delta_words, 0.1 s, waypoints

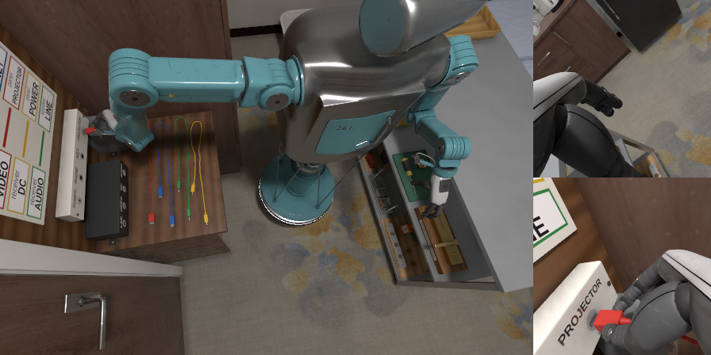R -540 811 463, -85 49 -16, -17 3 99, 6, tips 14 32 124, 15 61 125, 7 45 63. L 567 867 254, -1 100 6, -21 -6 98, 96, tips 15 12 123, 21 -106 124, 4 -106 125. Base. Camera 994, 4 94 35, 100 -5 0

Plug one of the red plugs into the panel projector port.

R left 6 up 1 near 2 tipnear 2 cw 1 close 6t505534484i507468483m500500499 L left 1 up 1 tipaway 0 B500500501
